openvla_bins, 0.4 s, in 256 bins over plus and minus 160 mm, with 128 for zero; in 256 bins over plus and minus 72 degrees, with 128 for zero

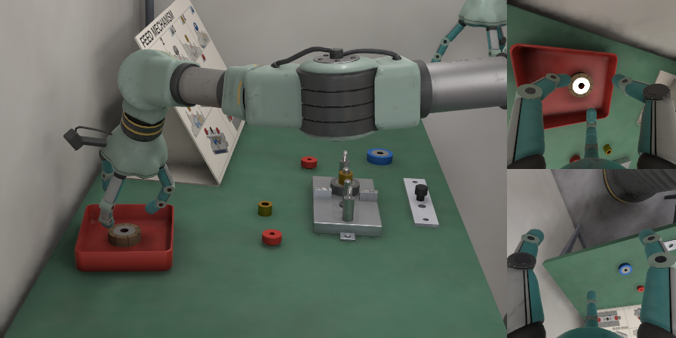R 443 -200 1614, -3 92 39, -77 22 -59, 142, tips 0 -82 147, 71 41 147, -71 41 147. L -200 52 1243, -27 73 63, -59 -64 49, 69, tips 0 43 147, 37 -22 147, -37 -21 147. Base. Camera 605, 3 -92 -39

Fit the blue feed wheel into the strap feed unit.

128 128 128 128 128 128 255 128 128 128 128 128 128 128 128 128 175 88 153 127 138 132 111 128 127 129 128 128 129 128 128 128 128 128 128
